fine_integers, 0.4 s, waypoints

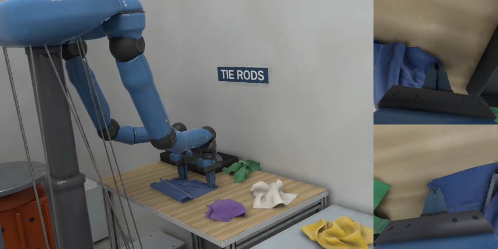R 499 -64 873, 0 0 -100, -100 2 0, 3. L 477 107 873, 1 0 -100, 100 -2 1, 8. Base. Camera -632 -1452 1544, 58 78 -22, 79 -61 -9
49913,-6439,87306,-21990,22428,-19,277,47706,10748,87345,22428,21963,93,794,0,0,0

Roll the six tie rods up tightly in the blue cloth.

49511,-6454,86977,-21999,22440,-8,574,47216,10851,87023,22420,21947,23,0,2,0,0
